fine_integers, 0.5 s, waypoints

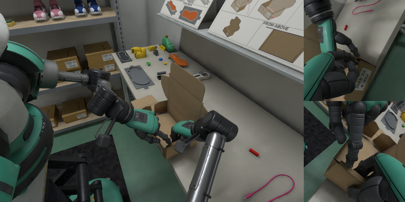R 505 -96 882, 0 -2 -100, -16 99 -2, 8, tips 15 41 123, 21 64 125, 5 63 123, -12 63 120, -27 63 109. L 409 -50 922, 13 14 -98, -90 44 -6, 0, tips 32 -78 94, 28 -114 120, 5 -40 64, -10 -37 59, -22 -38 54. Base. Camera 305 -367 1371, 27 72 -64, 92 -38 -4
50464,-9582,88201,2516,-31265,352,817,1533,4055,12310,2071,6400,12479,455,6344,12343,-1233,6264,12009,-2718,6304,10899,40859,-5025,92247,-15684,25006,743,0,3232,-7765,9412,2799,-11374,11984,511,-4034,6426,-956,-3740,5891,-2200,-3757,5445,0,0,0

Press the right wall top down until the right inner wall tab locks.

50516,-9601,87970,2533,-31242,328,19,1520,4549,12112,2075,5794,12279,448,6216,12321,-1233,6464,12109,-2742,6282,10899,40675,-4637,90268,-15737,25063,1090,0,3222,-7758,9410,2984,-10665,12198,508,-4036,6416,-957,-3744,5884,-2170,-3723,5509,8,-1,0
